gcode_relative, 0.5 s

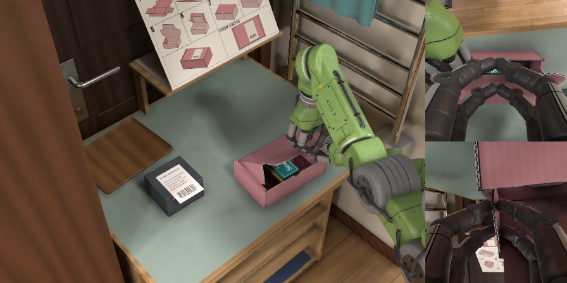R 565 -94 104, 88 -14 -45, 19 98 6, 2, tips 18 -10 147, 18 7 146, -18 11 147, -18 -7 146. L 529 7 189, 0 0 -100, 15 99 0, 0, tips 18 5 146, 18 -7 147, -18 -5 147, -18 8 146. Base. Camera -29 774 1140, 54 -45 -71, -67 -74 -4

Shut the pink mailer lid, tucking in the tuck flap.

T1 G91 G1 X-29.0 Y-1.2 Z14.6 A0.0 B0.0 C0.0 S17.3
T1 M100 (thumb) -0.1 -8.4 0.6
T1 M100 (index) 0.0 9.2 0.3
T1 M100 (middle) 0.0 7.4 0.6
T1 M100 (ring) 0.0 -9.6 0.4
T2 G91 G1 X-0.2 Y0.4 Z0.1
T2 M100 (middle) 0.0 -1.3 0.4
